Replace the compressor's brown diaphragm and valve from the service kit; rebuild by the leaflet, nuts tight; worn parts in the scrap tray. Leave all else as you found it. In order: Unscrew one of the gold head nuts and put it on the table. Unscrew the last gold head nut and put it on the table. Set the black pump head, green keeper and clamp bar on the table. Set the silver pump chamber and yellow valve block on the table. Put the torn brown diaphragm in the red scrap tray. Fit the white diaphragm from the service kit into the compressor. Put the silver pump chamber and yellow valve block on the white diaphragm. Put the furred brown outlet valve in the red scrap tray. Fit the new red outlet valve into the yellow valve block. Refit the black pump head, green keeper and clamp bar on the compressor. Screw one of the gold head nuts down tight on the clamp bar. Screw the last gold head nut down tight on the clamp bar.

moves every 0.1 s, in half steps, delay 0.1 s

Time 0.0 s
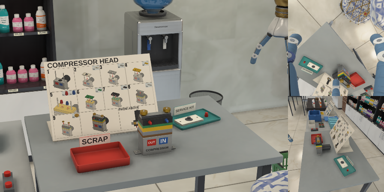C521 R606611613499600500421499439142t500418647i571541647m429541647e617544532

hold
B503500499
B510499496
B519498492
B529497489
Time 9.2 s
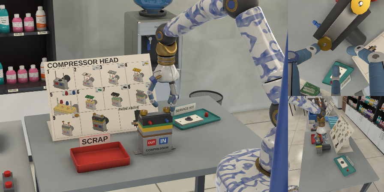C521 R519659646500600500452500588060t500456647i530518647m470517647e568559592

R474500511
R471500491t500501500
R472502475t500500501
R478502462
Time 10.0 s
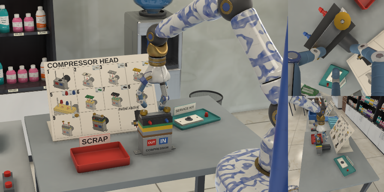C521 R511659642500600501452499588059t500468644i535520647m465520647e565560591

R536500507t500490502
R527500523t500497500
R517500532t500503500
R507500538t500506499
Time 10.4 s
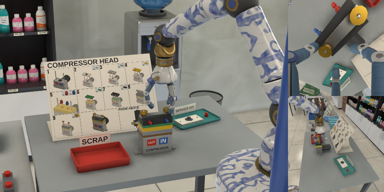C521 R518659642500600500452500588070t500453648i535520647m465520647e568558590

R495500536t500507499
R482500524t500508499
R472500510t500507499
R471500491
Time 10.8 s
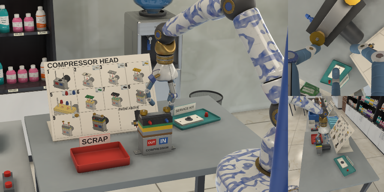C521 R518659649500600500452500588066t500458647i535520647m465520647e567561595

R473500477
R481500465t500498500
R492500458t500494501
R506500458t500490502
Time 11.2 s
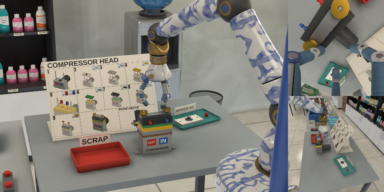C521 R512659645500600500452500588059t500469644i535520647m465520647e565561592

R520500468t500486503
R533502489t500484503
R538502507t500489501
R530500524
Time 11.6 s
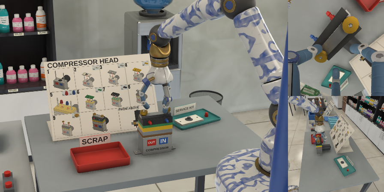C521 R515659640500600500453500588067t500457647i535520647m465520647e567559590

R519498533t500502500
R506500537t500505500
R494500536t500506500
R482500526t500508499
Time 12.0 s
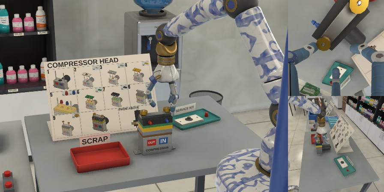C521 R519659646500600500452500588070t500452647i535520647m465520647e568559592

R474500511t500507499
R469500491t500505499
R470498474
R478498462
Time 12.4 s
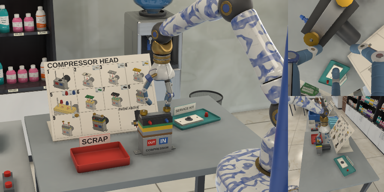C521 R515659649500600500452500588063t500462646i535520647m465520647e565562595

R490500455t500495501
R508502461t500491502
R522500469t500487503
R533500487t500485503
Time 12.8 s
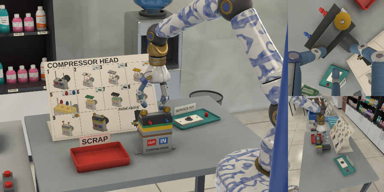C521 R512658642500600500452500588058t500470644i535520647m465520647e565560591

R538500505t500487502
R530500524t500493501
R519500533t500499500
R506500537t500504500
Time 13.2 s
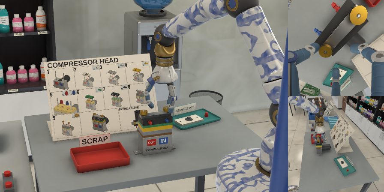C521 R518658642500600500453500588069t500453647i535520647m465520647e569558590

R494500536t500506499
R482500526t500508499
R473500513t500509499
R469498491t500507499
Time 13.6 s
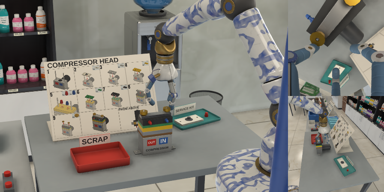C521 R517658650500600500452500588067t500457647i535520647m465520647e566562595

R470500474t500504499
R480500463
R492500458t500495501
R506500460t500491502
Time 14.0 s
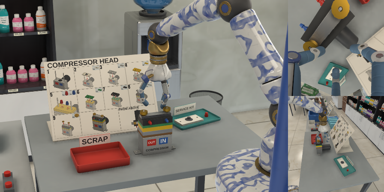C521 R512658646500600500452500588059t500468644i535520647m465520647e565562593

R520500468t500487503
R534500485t500484504
R538500505t500485503
R530500524t500492501
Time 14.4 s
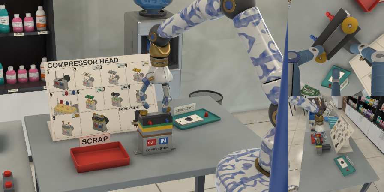C521 R514658640500600500453500588065t500460646i535520647m465520647e567559590

R519500533t500498500
R506500537t500504499
R495500536t500506499
R482500526t500508499
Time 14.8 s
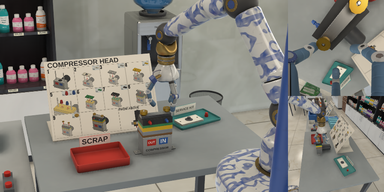C521 R519658646500600500452500588070t500452647i535520647m465520647e568559592

R472500510t500508499
R469500491t500505499
R472500475t500502500
R480500463
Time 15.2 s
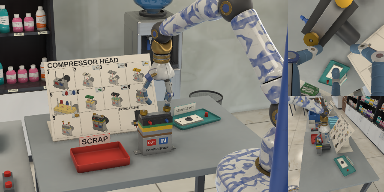C521 R515658649500600500452500588063t500462646i535520647m465520647e565562595

R490500455t500495502
R506500458t500491502
R520500468t500487503
R533500487t500484503
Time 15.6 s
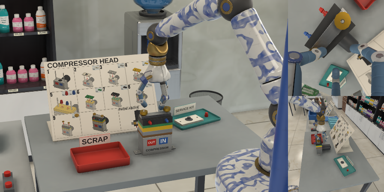C521 R512658641500600500452500588059t500468645i535520647m465520647e566559590

R536500505t500487502
R530500524t500493500
R522500525t500500499
R515500486t500505499
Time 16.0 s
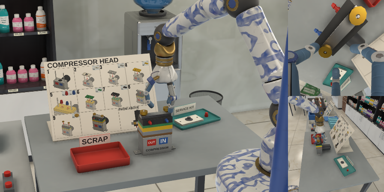C521 R518658642500600500453500588069t500453648i535520647m465520647e569558590

R510500445t500506500
R505498447t500504500
Rt500502500
hold
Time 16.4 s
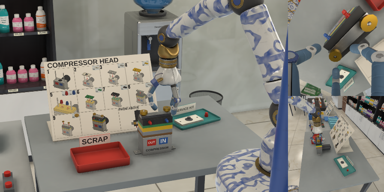C521 R520658636500600500453500588066t500458647i535520647m465520647e571555586

hold
R491500516
R483502535
R490502547
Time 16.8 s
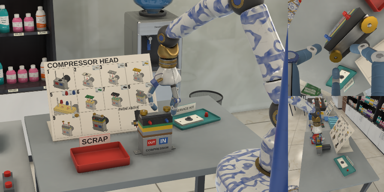C521 R520658637500600500453500588066t500458647i535520647m465520647e570556587

R503500547
R503498545
R494500540t500506499
R481500528t500507499
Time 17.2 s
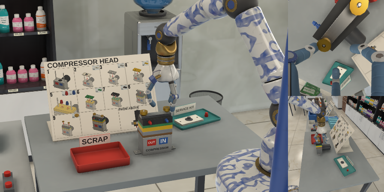C521 R519658647500600499452501588069t500454647i535520647m465520647e567560594

R472498510t500507499
R469498491
R470500474t500502500
R480500463
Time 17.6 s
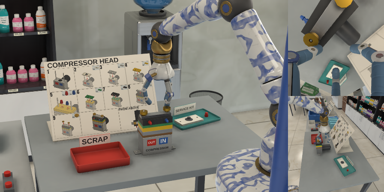C521 R515658649500600500452500588063t500463646i535520647m465520647e565562595

R492500458t500495501
R506500460t500491502
R523500465t500487503
R543500469t500489502
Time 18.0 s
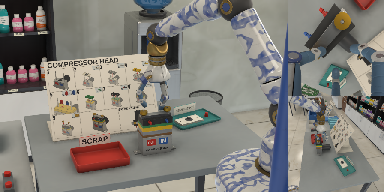C521 R512658642500600500452500588060t500466645i535520647m465520647e565560591

R551500469t500493501
R534500477t500500499
Rt500503499
hold
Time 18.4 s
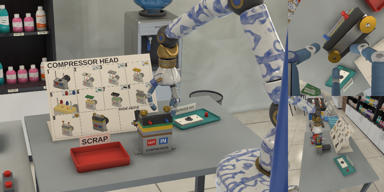C521 R520658636500600500453499588068t500455647i535520647m465520647e571555586

R500500500t500502500
Rt500502500i498499500m503499500
R500498500t500507500i493496500m508496500
Rt500512500i490494500m511494500
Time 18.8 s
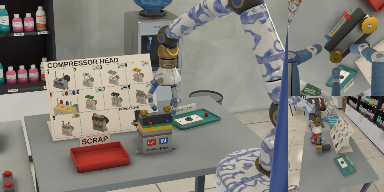C521 R520658636500600500453500588061t500461646i533519647m467519647e571555586

R502496501t500512500i490494500m511494500
Rt500512500i490494500m511493500
R500498500500502500500t500512500i490494500m511493500
Rt500511500i490494500m505497500
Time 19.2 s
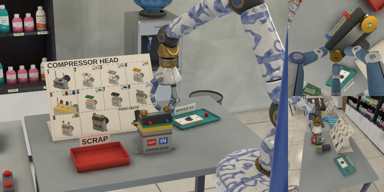C521 R520658636500600500453500588036t500474647i523513647m478512647e571555586

Rt500505500i495498500m506497499
Rt500502500i498499500m502499499
Rt500504498i494497497m508495497
Rt500509495i488493493m513492493
Ri489493494
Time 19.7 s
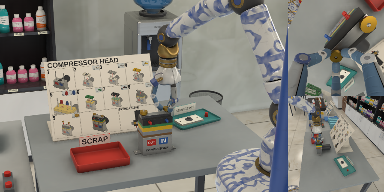C521 R520658636500600500453500588023t500480647i517510647m483510647e571555586

Rm511493494
hold
Ri491494495
R500498500500498500500
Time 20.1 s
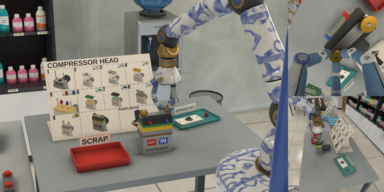C521 R520658636500600500453500588021t500481646i516509646m485509646e571555586

R500498500500488500500
R500500500500448500500
R500500500500406500500
R500500500500384500500t500509496i490494495m511493494
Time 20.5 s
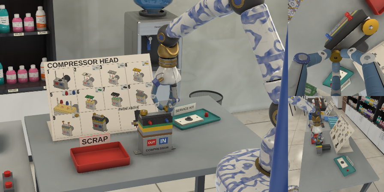C521 R520658636500600500440500580021t500481646i516509646m485509646e572555586

R500498500501380498500t500511496i488493494m512492493
R500498500501380498500t500512495i487492493m514491492
R500498500499388498500m514490492
R500498500498428499500i486491492
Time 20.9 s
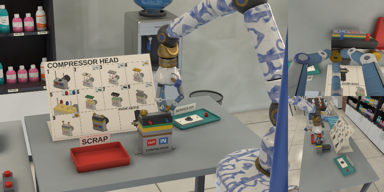C521 R520657636500600500400500507020t500481646i516509646m485509646e574555589

R502496501
R502496501500496500500
Rt500508496i492493495m509493495
Rt500509496i491493495m510492494
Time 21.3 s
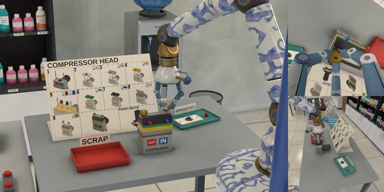C521 R520657636500600500403500475020t500481646i516509646m485509646e576555591

Rt500508496m509493495
R500496500t500510496i488492494m512491494
R500484500t500512495i487491493m513490493
R502468501t500510496i489492494m512491494
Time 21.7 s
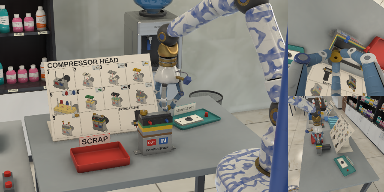C521 R520657636500600500403500476021t500481646i516509646m485509646e576555591

R504450501500502500500t500508497i492493496m509492495
R511442503500508500500t500509496m509493495
R533458514500528500500
R557484527500550500500
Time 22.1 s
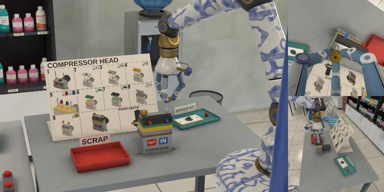C521 R521648636500600500402500478021t500481646i517508646m485508646e578553587

R584518540500572500500
R603546547500586500500t500511495i489493494m511492494
R610574550500592500500t500512495i488492494m512491493
R610594550500594500500t500513494i486491493m514490492
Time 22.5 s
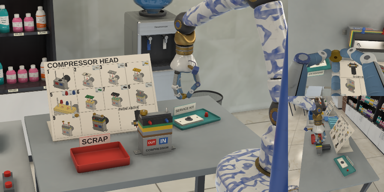C521 R537650644500600500403500526021t500481646i517508646m485508646e583552587

R608604549500594500500
R603604547500588500500
R584604540502570499500
R557604525502548499500
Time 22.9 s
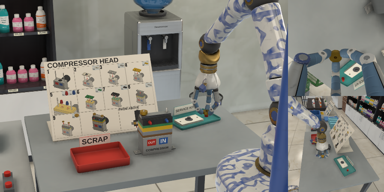C521 R562674655500600499446501584020t500481646i516508646m485508646e583558600

R530594513502526501500
R511580505502510501500
R500558500
R498534499
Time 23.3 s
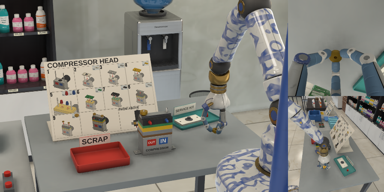C521 R568692658500600499461500592020t500481646i516508646m485508646e581566610

R498514499
Rt500509496i493494496m508492496
Rt500510495i491492494m509491494
Rt500512494i489491493m511490493
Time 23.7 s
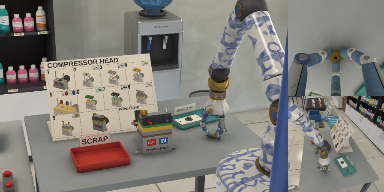C521 R567695658500600500461500592021t500481646i516508646m485508646e580567611

R500500500t500514494i488491493m513490492
hold
Rt500513494
hold
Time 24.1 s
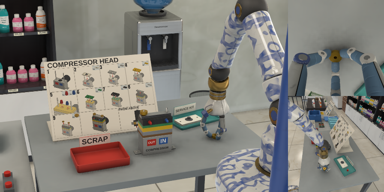C521 R567695658500600500461500592020t500481646i516508646m485507646e580567610

R500500500
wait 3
Ri489491494m512491493
Rt500506497i495496497m506495497
Rt500499500i500500501m500500501
Ri501501500m499500500
Rt500499500i501501500m499501500
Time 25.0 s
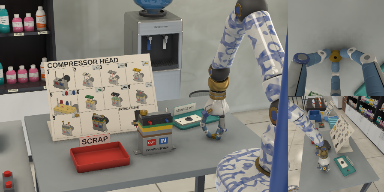C521 R567695658500600500461500592023t500479646i517508646m484508647e580567610

Rt500498500i502501499m498501499
Rt500497500i503501500m497501500
Rt500497500i503501500m497501500
Rt500499500i502501500m496502500
Rt500499500i501502500m497503500
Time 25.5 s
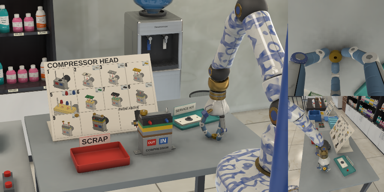C521 R567695658500600500461500592029t500476646i520510646m481509646e580567610

hold
R500492500i501502501
R500478500
R498454499500502500500
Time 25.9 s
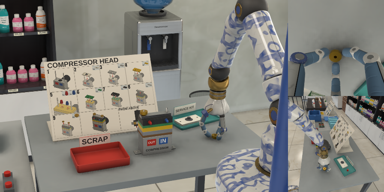C521 R567694658500600500461500592033t500475646i521512646m478512646e581567610

R497428497500504500500
R482408490500518500500
R460400482500542500500
R431398471498568499500
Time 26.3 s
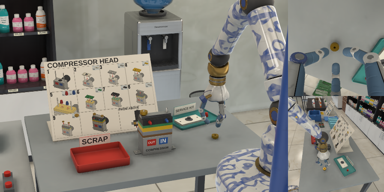C521 R565678657500600501469499595034t500475646i521512647m478512646e582560602

R407398462498592499500
R394404456500606500500
R388414454500612500500
R388438454499612502500
